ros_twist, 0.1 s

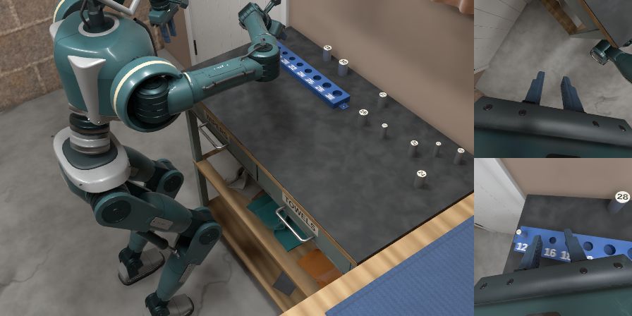R 632 82 889, 66 26 -71, 36 -93 0, 39. L 350 336 865, 10 0 -100, -86 -51 -8, 30. Base. Camera -279 -1203 1884, 34 62 -71, 84 -54 -6

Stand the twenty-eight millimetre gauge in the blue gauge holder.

right_twist: {linear: {x: 0.074, y: -0.233, z: -0.007}, angular: {x: -0.01, y: -0.01, z: -0.09}}
right_gripper: {position: 0.046}
left_twist: {linear: {x: 0.000, y: 0.000, z: 0.000}, angular: {x: 0.00, y: 0.00, z: 0.00}}
left_gripper: {position: 0.030}
cmd_vel: {linear: {x: 0.000, y: 0.000}, angular: {z: 0.00}}
